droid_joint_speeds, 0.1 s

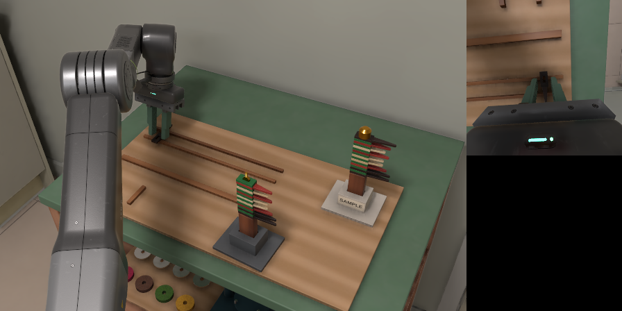R joints -21 74 27 8 92 32, 722 220 855, -25 5 -97, 19 98 0, 27. Torso joints 447. Base. Camera -165 -300 1655, 70 26 -66, 31 -95 -4

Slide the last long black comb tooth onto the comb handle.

[0.00, 0.01, 0.01, 0.00, -0.02, 0.00, 0.75, 0.000, 0.000, 0.000, 0.00]
